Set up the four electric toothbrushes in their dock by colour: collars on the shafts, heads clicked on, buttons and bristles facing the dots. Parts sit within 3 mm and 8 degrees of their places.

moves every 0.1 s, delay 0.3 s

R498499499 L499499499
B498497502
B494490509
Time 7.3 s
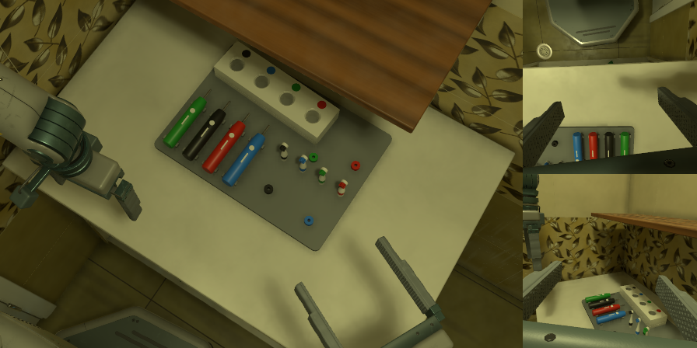C570 R528735302450507586586510549128e536795196 L433763337500600500411500545128e376634350

R499499499 L499499499 B489481518
B483471528
B478461535
B474453542
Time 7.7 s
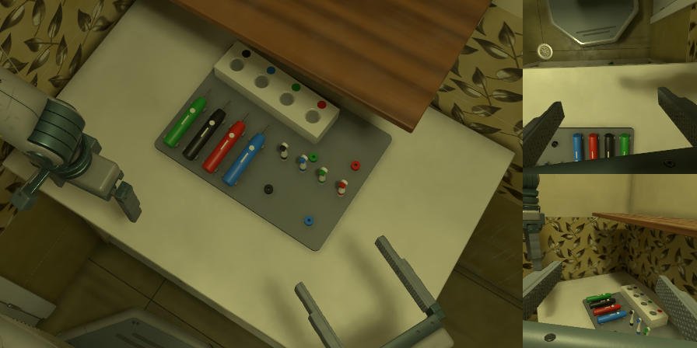C570 R528735302448507585585510551128e539796195 L433763334500600500410500543128e376634345

B472448548
B470444552
B468441554
B468439555
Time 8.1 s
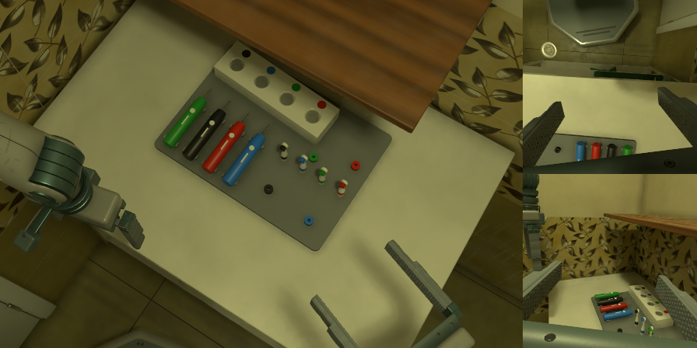C570 R535735298437507577577510563128e557795194 L436763316500600500405500530128e377634323

B468440554
B470444552
B472449548
B475455542
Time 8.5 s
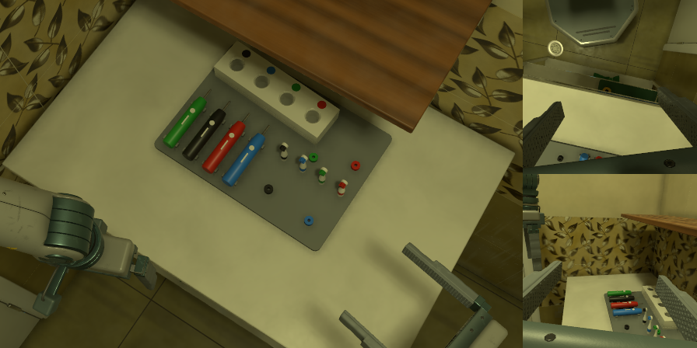C570 R543735295425507566566510574128e582795196 L443763297500600500401500514128e383634295

B479462535
B484471527
B489480518
B494490509
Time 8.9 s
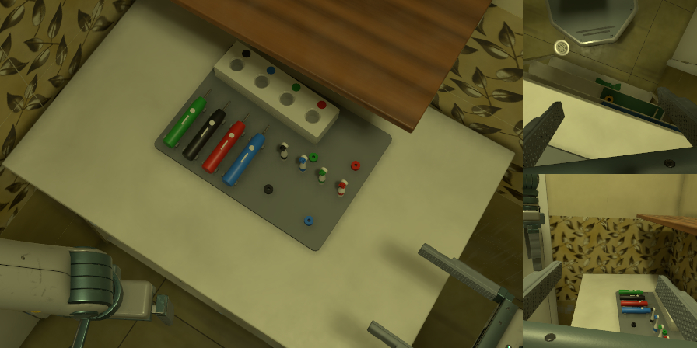C570 R549735294418507556557510582128e601795201 L449763284500600500400500502128e390634273

hold
L497500499
hold
hold
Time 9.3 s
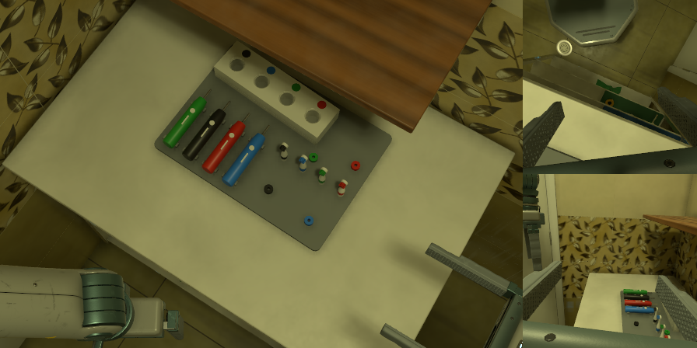C570 R550735294416507554555510583128e606795202 L451763282500600500400500500128e393634267

hold
R500500498 L500500498
R498505499e500506501 L498506499e499508501
R497514499e501515501 L498515500e499516501
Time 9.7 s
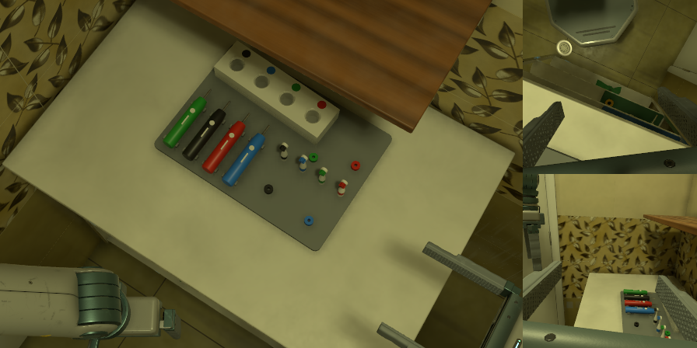C570 R550735294416507555555510583128e605795202 L450763282500600500400500500128e393634267

R498523499e500524501 L498523499e500525501
R499527499e500528500 L499527499e501528501
R500525499e501526501 L500526499e500528501
R499518499e501520501 L499519499e499521501
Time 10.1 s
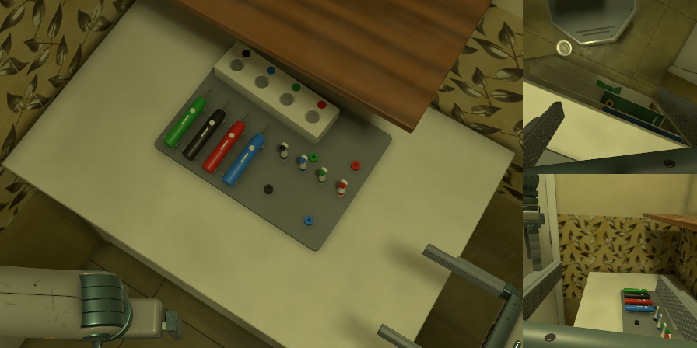C570 R550741294416507555555510583128e605799202 L450768282500600500400500500128e393638268

hold
hold
hold
hold
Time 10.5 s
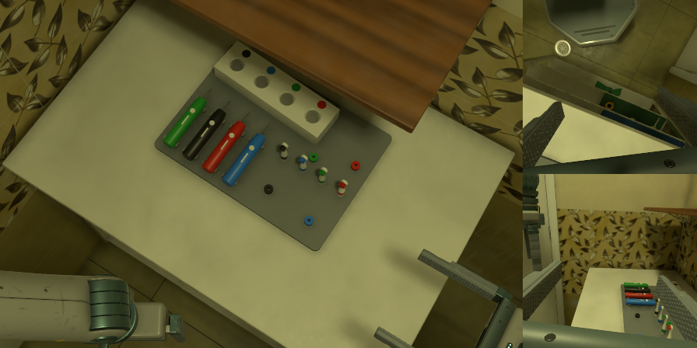C570 R550746294416507555555511583128e606806202 L450774282500600500400500500128e393645267

hold
hold
Le491508510
Le481517519
Le473526528
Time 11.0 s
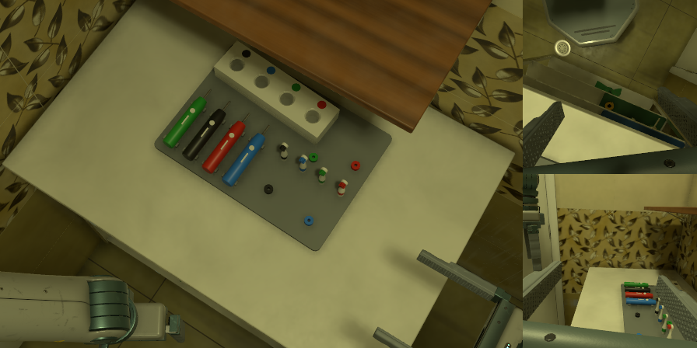C570 R550746294416507555555510583128e605807202 L450774282500600500400500500128e393645268

Le470531531
Le470535533
Le472538534
Le473541534
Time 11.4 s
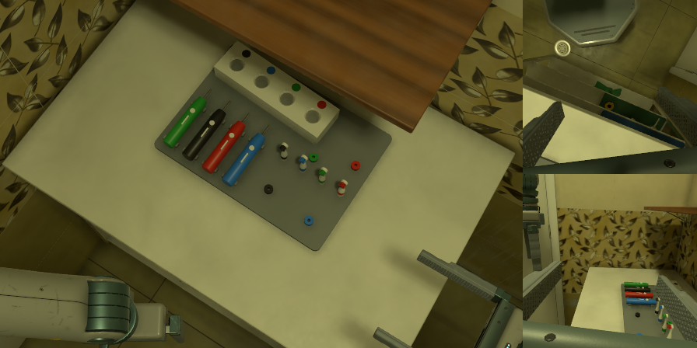C570 R550746294416507555555510583128e606806202 L450774282500600500400500500128e386651274

Le476543533
L499500499e478546532
Le483540527
hold
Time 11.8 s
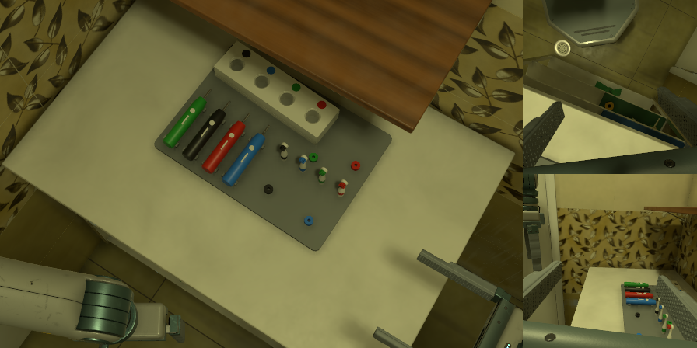C570 R550746294416507555555510583128e605807202 L450774282500600500400500500128e377664285

hold
hold
hold
hold
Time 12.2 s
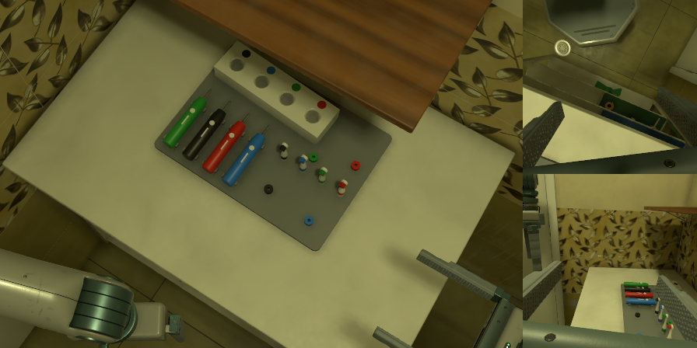C570 R550746294416507555555510583128e605807202 L450774282500600500400500500128e373673291

hold
hold
Re507491490
Re513482480
Re518474473
